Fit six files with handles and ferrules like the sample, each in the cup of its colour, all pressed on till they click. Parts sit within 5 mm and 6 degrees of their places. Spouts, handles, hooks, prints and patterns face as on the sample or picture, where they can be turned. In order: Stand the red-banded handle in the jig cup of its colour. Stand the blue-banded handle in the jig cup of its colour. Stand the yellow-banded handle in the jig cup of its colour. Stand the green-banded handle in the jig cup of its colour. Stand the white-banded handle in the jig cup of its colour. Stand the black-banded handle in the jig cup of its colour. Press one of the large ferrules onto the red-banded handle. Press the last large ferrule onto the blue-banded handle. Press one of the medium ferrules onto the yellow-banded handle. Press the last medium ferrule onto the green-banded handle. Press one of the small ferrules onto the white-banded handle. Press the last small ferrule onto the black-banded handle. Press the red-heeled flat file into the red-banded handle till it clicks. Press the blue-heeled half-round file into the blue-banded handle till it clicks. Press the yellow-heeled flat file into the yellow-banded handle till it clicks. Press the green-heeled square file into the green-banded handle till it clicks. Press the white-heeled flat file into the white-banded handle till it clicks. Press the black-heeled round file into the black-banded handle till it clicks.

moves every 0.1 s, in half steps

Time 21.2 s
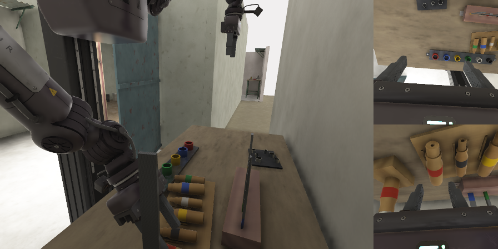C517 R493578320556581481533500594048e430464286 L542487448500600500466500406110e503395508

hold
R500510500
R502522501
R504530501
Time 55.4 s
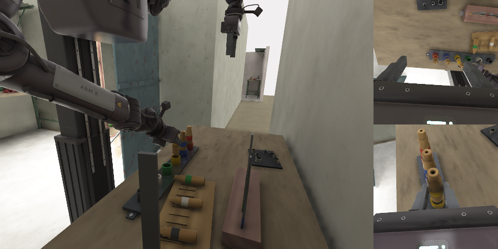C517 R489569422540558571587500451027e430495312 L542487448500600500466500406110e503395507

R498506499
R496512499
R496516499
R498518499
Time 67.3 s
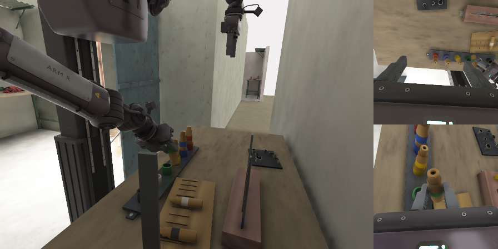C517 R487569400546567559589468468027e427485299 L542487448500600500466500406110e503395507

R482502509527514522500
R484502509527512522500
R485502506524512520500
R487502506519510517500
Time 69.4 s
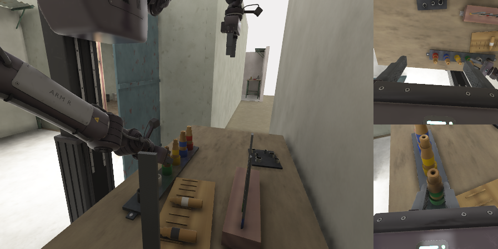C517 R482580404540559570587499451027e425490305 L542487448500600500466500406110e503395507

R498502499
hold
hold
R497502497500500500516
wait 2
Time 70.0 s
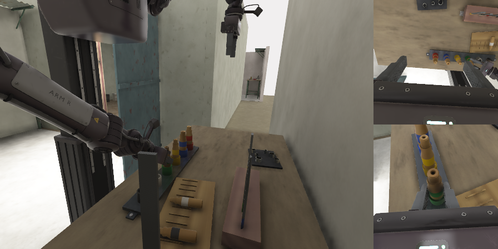C517 R482580403540558570587500451032e425490305 L542487448500600500466500406110e503395507

hold
hold
hold
R497494497
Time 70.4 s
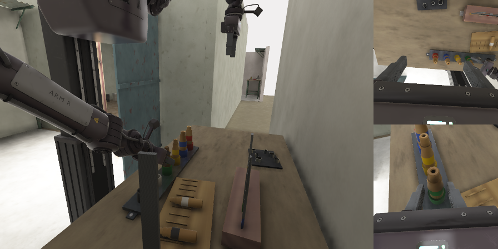C517 R482581403540559570587500451043e425490305 L542487448500600500466500406110e503395507

R493484491
R489472484e498478478
R487460477498498499500
R488460472494496493500
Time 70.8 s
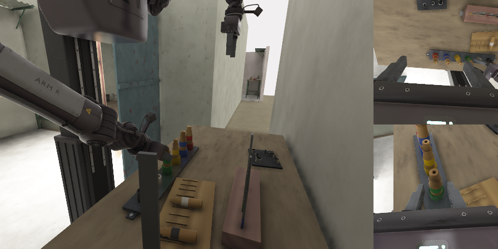C517 R480574399540559570587498451043e423486300 L542487448500600500466500406110e503395507

R494470473489494489500
R500484477483492484494
R505496480480490481500
R507502481476486480500
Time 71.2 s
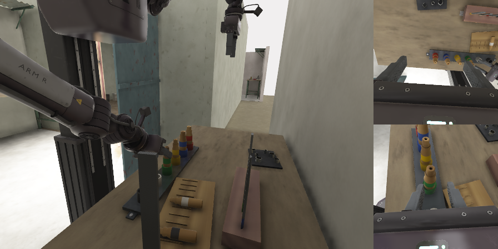C517 R481571394543563564589481459043e422481296 L542487448500600500466500406110e503395507

R510504483473486478500
R511506480473486478500
R509506481473486478500
R509504481474484480500
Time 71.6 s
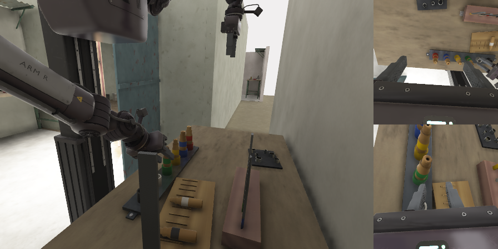C517 R483573390547569556588459476037e423481296 L542487448500600500466500406110e503395507

R509504481474484480500
R511504480472484481500
R509504481472484483500
R509504481473484485500
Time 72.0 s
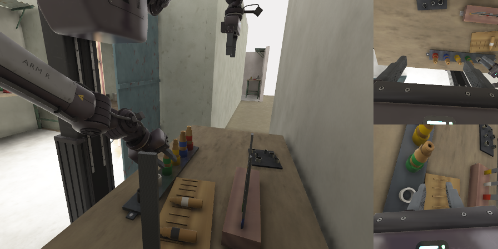C517 R486573386550572548584446494037e424480295 L542487448500600500466500406110e503395507

R509504481471484485500
R511504480471484485500
R509506481471482485500e519500501
R509506481471482485500
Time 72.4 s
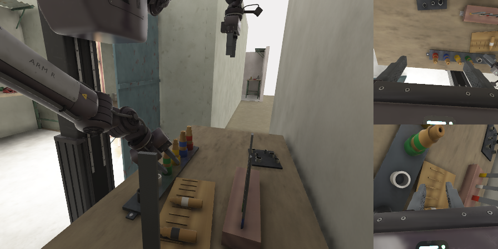C517 R489575381553576537575438521037e427480295 L542487448500600500466500406110e503395507

R509504481471482487500
R509502481470482490500
R509504479470482490500
R509504479470482490500
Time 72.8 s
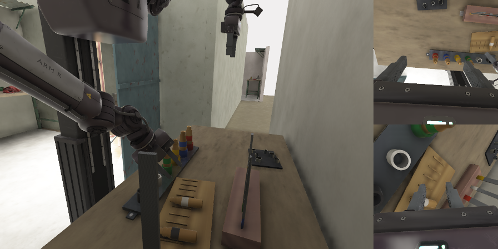C517 R491576376555579527565439545037e429480296 L542487448500600500466500406110e503395507

R509504479470482490500
R509504481471482492500
R509504481469482492500
R509502481469480494500
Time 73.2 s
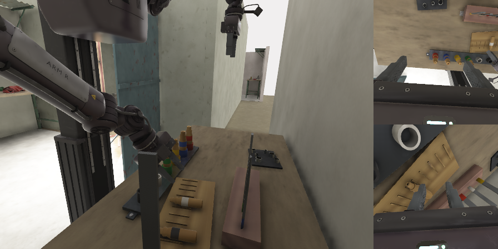C517 R494577372557581516554449567037e433481297 L542487448500600500466500406110e503395507

R509502481469480494500
R509504481470480496500
R509504481470480496500
R507504479470482496500e529498506
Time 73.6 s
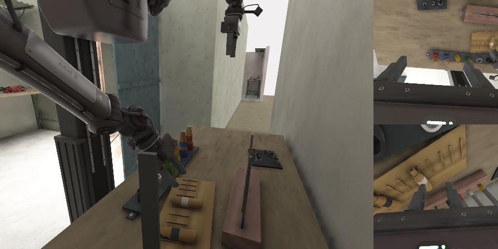C517 R496578368558581506540465585037e437480297 L542487448500600500466500406110e503395507

R509502481468482499500
R509502481469480500500
R509502481469480500500
R507502479471482500500
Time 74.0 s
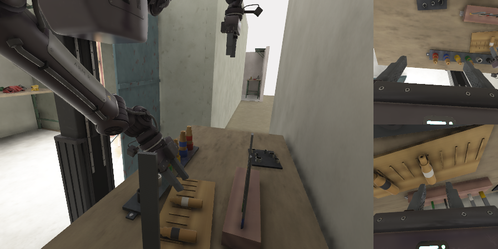C517 R498579363558581495527487595037e443480299 L542487448500600500466500406110e503395507

R506502484475484501500
R503502487482488501500
R502500491488492501500
R501500496494496500500
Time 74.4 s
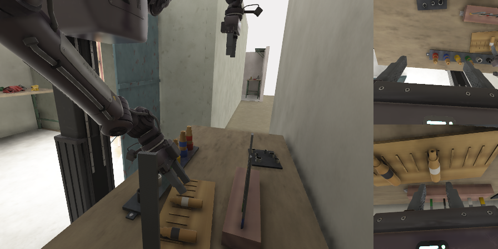C517 R500579361558581490519499598037e447479300 L542487448500600500466500406110e503395508

hold
hold
hold
R496510501
R496522501
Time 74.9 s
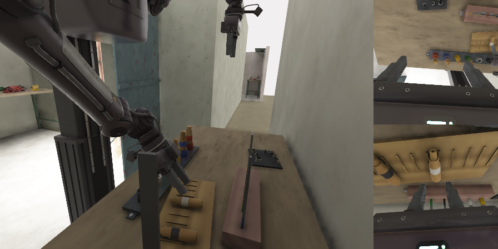C517 R500580361558581489519500598037e447480301 L542487448500600500466500406110e503395508

R498530501
R498534501
R498532501
R498526501
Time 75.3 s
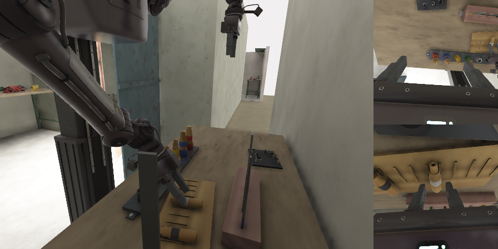C517 R500587361558581489519500598037e448483304 L542487448500600500466500406110e503395508

R498520501
R496516499
R498510499
R498506499
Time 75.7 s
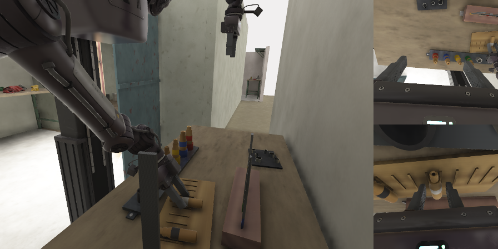C517 R499591361558581489519500598037e448485306 L542487448500600500466500406110e503395508

R498502501
hold
R498498501498500501462
hold
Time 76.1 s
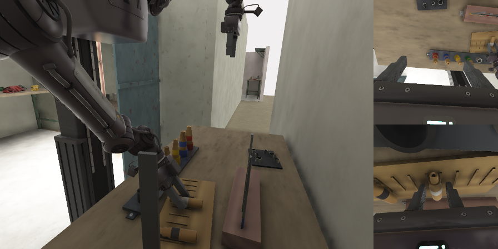C517 R499591361558581489519500598037e448485306 L542487448500600500466500406110e503395508

hold
hold
hold
hold
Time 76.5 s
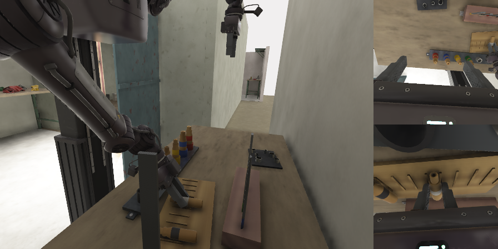C517 R499591361558581489518500598023e448485306 L542487448500600500466500406110e503395508

hold
hold
R498486499
R498472499502500499500
R498458501504502499500
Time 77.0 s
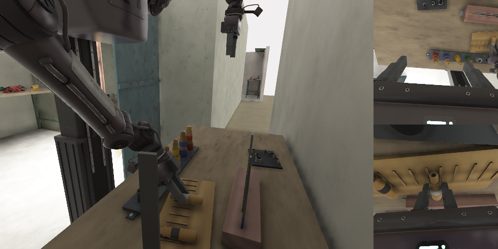C517 R499587361558581489519500598023e448484305 L542487448500600500466500406110e503395508

R497448503508506498500
R495454504514510498500
R491466505522514498500
R488476510529518498500
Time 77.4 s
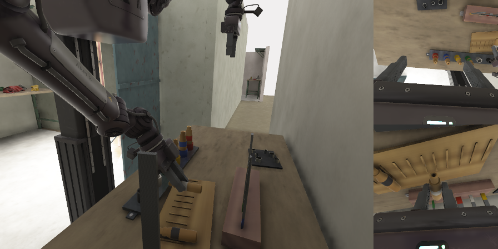C517 R499579362558581494526489596023e444480299 L542487448500600500466500406110e503395508

R491480511531520500500
R490482509531520500500
R488484510534520501500
R488484510534520501500
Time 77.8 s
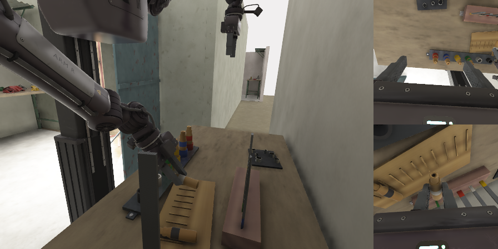C517 R497575365558582506542464583023e437478295 L542487448500600500466500406110e503395508

R489484511532520503500
R491484511532520503500
R488484510533520505500
R486486510531520506500
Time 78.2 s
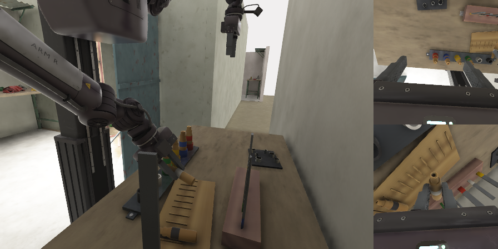C517 R495571367557581517555447565023e431475292 L542487448500600500466500406110e503395507

R487488512531520506500
R485492513531520508500
R485492515531520508500
R483494515532518510500e492492494
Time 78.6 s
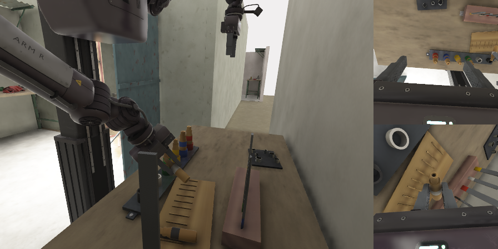C517 R492570369555579526566439544023e426474291 L542487448500600500466500406110e503395507

R482496516532518510500
R481498514530520512500
R481498514530520512500
R483498513530518512500
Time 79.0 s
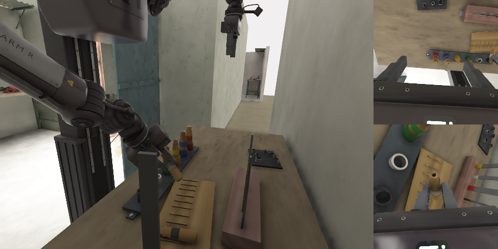C517 R488569373553576538577438516023e423473290 L542487448500600500466500406110e503395507

R481498514529516515500
R482498516530518517500
R482498516530518517500
R483498515530516517500
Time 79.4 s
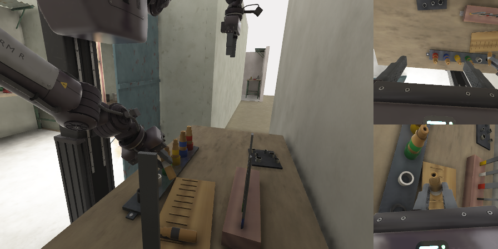C517 R484569376550572548585448491023e421472290 L542487448500600500466500406110e503395507

R482498516530516517500
R481500514528516519500
R481500514528516519500
R481500514528516519500
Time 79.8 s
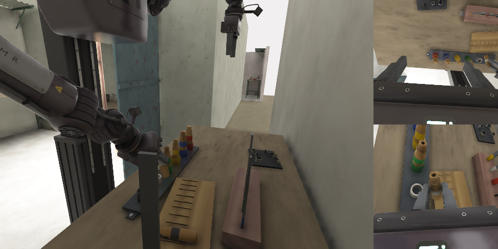C517 R481569380546567558589465471023e419473290 L542487448500600500466500406110e503395507

R481502514529516521500
R483502513527514522500
R483502515527512522500
R483502513524512520500
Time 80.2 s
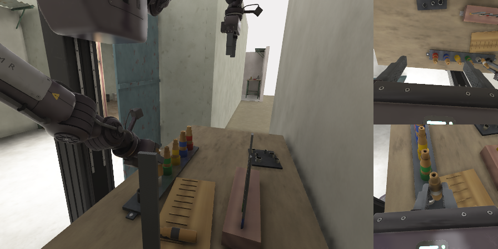C517 R477570382542562567589487456023e418474291 L542487448500600500466500406110e503395507

R484502511520510519500e505502503
R490500509514508513500
R495500504508504508500
R494500502
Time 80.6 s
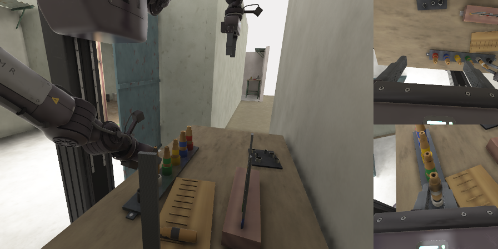C517 R475570384540559571587500451023e418474291 L542487448500600500466500406110e503395507

R498498501
hold
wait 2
R498506501
R498512501
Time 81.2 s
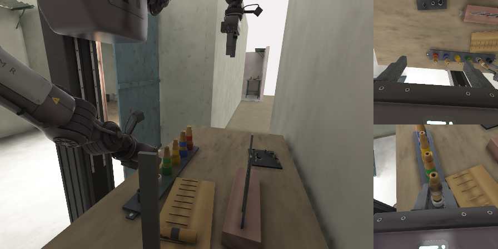C517 R475571384540559570587500451023e418475291 L542487448500600500466500406110e503395507

R498514499
R499516498
R498520501
R498526501
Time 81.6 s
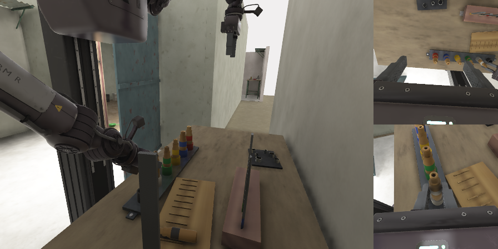C517 R475574384540559571587500451023e419477293 L542487448500600500466500406110e503395507

R498528501
R498526501
R498520501
R498512501
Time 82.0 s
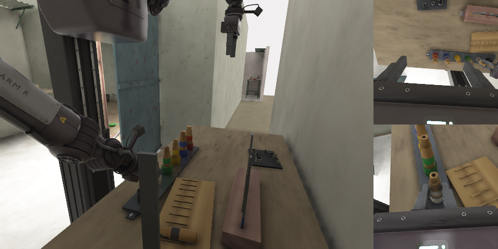C517 R475580384540559571587500451023e420480295 L542487448500600500466500406110e503395507

hold
R498502499
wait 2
R498502499498502501515
hold
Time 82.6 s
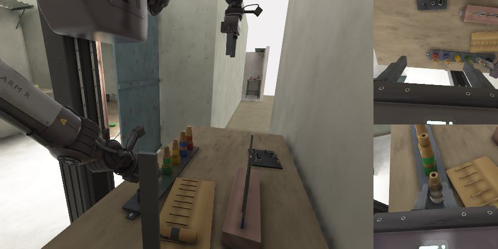C517 R475581384540559570587500451023e420481296 L542487448500600500466500406110e503395507

R498502499500500500500
hold
hold
hold
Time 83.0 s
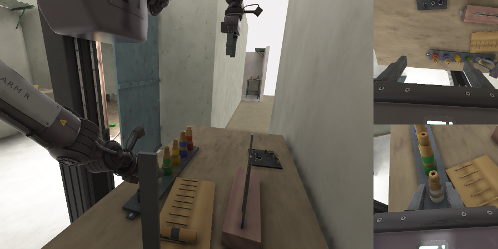C517 R475581384540559570587500451038e420481296 L542487448500600500466500406110e503395507

R497492497
R493484491
R489472482
R487460475498498499500
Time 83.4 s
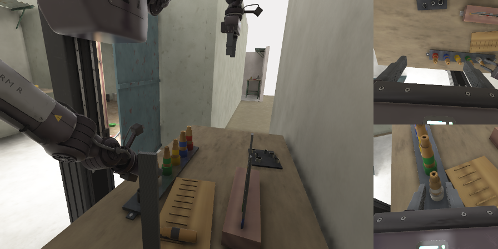C517 R475579383540559570587500451038e418478293 L542487448500600500466500406110e503395507

R489460470492496494500
R494470473487492489500
R501484475482488486500
R508496477479486483500
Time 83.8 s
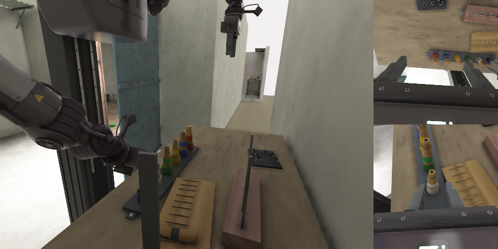C517 R473571375540563567589489456038e416470289 L542487448500600500466500406110e503395507

R512504476476484480500
R510506476474482480500
R512506476472482483500e513492494
R512506476472482483500e515492494
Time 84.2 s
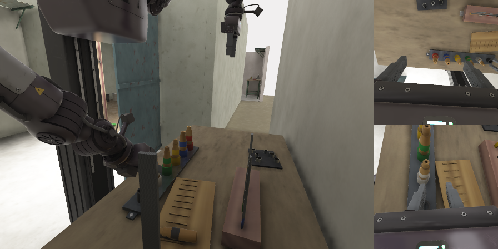C517 R476572370541569559591469472038e417468288 L542487448500600500466500406110e503395507

R512504476472482483500
R512504476473482485500
R510506476473480485500
R512506476473478485500
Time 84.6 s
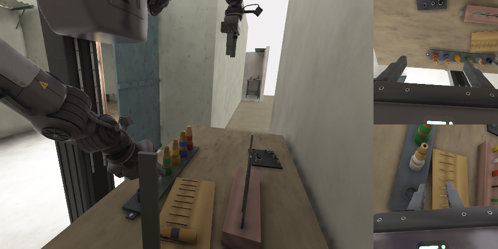C517 R479574365542576550589454494038e419467287 L542487448500600500466500406110e503395507

R512504476471478487500
R512504476471480487500
R510504476472478489500
R510506476472478489500
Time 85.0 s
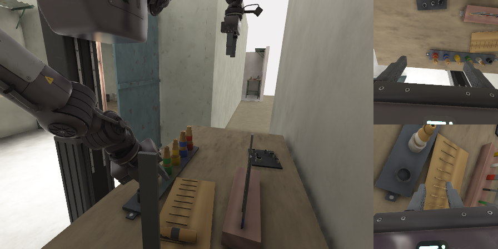C517 R482575359542581540583448519038e420466286 L542487448500600500466500406110e503395507

R512504476472478489500
R511504474473478491500
R512504476473476493500
R512504476473476493500
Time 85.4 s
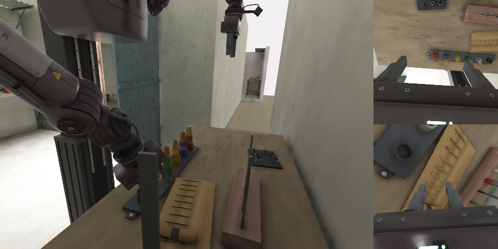C517 R485576354542586530573449544038e422466286 L542487448500600500466500406110e503395507

R510504476473476493500
R510504476473476493500
R510504476474476495500
R511504474472474497500
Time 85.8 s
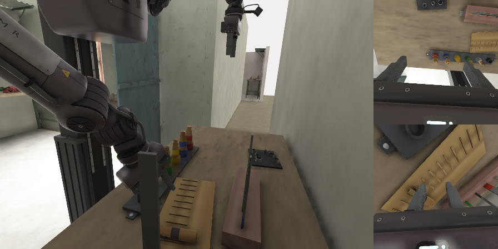C517 R488577348541589520561457567038e425465286 L542487448500600500466500406110e503395507

R511504474472474497500
R510502476472476497500
R510502476473474499500e525496501
R510504476475474501500
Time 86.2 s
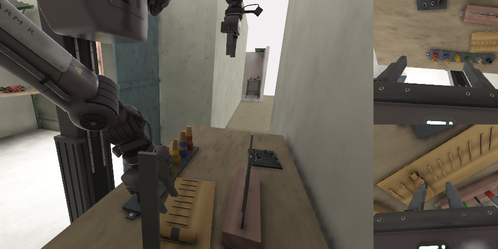C517 R490578343540591509545473585038e429465286 L542487448500600500466500406110e503395507

R511504474475474501500
R510504476473474501500
R510502476475476501500
R509502479478480502500
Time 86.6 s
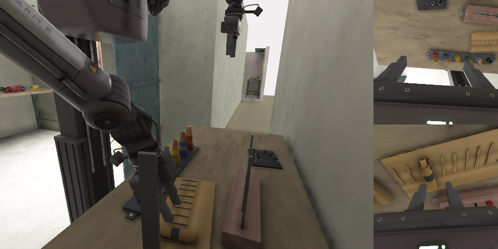C517 R493579337538592499527490596038e433465287 L542487448500600500466500406110e503395508

R506502484482484503500
R504500491490488503500
R501500496494494502500
hold
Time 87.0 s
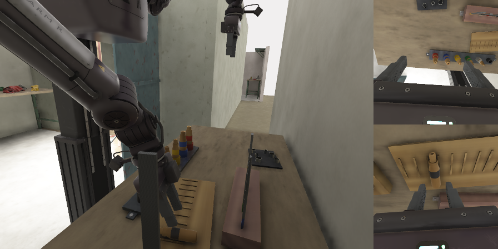C517 R494580334537593493518500598038e436465287 L542487448500600500466500406110e503395508

R498498501
hold
hold
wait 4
R498510501
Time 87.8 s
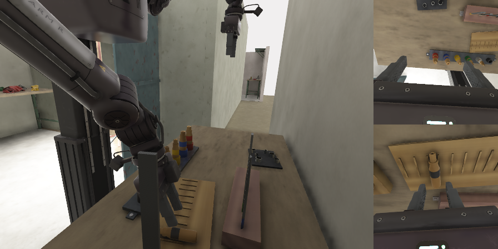C517 R495580334537593493518500598038e436465287 L542487448500600500466500406110e503395508

R500522500
R500532500500498500500
R498536499
R498532499
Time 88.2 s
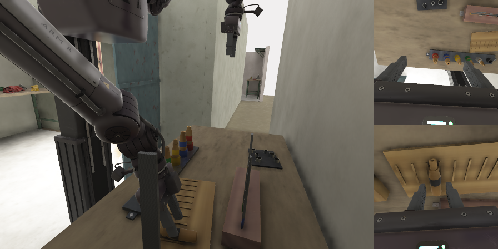C517 R495586334537593493517500598038e438468289 L542487448500600500466500406110e503395508

R498526501
R498520501
R498516499
R498510501
